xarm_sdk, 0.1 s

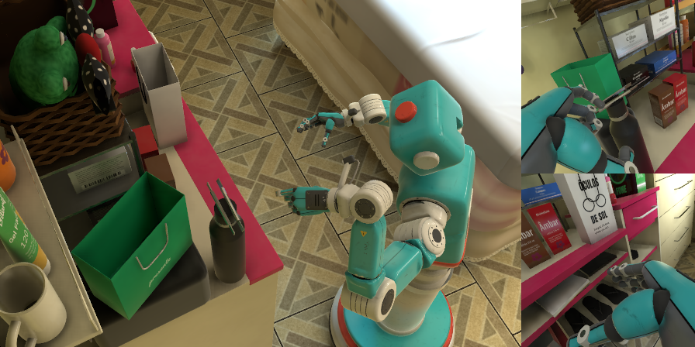R 359 -111 811, 37 86 -36, 91 -41 -3, 63, tips 10 -8 81, 14 69 82, 3 70 83, -8 70 80, -19 69 68. L 330 227 1087, 49 -41 -77, -83 -48 -28, 30, tips 10 -4 73, 10 -59 72, 4 -29 49, -6 -26 43, -14 -26 40. Camera 223 835 2095, 15 -52 -84, -96 -29 1
right.set_servo_cartesian([359.2, -111.2, 810.8, -174.8, -68.9, 60.9])
right.set_gripper_position(850)
right.move_thumb(9.8, -7.6, 81.3)
right.move_index(13.9, 69.4, 82.1)
right.move_middle(2.6, 69.8, 82.7)
right.move_ring(-8.3, 70.1, 80.3)
right.move_little(-18.6, 68.6, 67.6)
left.set_servo_cartesian([330.4, 227.3, 1087.2, -160.3, -35.3, -71.5])
left.set_gripper_position(396)
left.move_thumb(10.2, -4.2, 72.6)
left.move_index(10.3, -58.5, 72.4)
left.move_middle(4.0, -28.7, 49.1)
left.move_ring(-6.2, -26.4, 43.1)
left.move_little(-14.5, -26.1, 39.6)

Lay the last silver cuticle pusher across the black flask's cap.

finish()
